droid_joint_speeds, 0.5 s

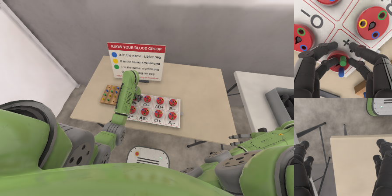R joints 60 -27 79 56 127 139 -23, 270 -527 110, 0 0 -100, 1 100 0, 126, tips 18 -74 147, 18 74 147, -18 74 147, -18 -74 147. L joints -5 -2 30 84 122 145 72, 480 163 48, 0 0 -100, -58 82 0, 20, tips 18 18 146, 18 -18 146, -18 -18 146, -18 19 146. Torso joints 736. Base. Camera 97 10 766, 49 8 -87, 16 -99 0

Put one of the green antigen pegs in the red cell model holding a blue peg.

[0.00, 0.00, 0.00, 0.00, 0.00, 0.00, 0.00, 0.00, 0.000, 0.000, 0.000, 0.000, 0.000, 0.000, 0.000, 0.000, 0.000, 0.000, 0.000, 0.000, 0.00, -0.04, 0.14, -0.02, -0.13, 0.16, -0.13, 0.81, 0.000, 0.000, 0.000, 0.000, 0.000, 0.000, 0.000, -0.002, -0.001, 0.000, 0.000, 0.000, 0.000, 0.000, 0.000, 0.000]
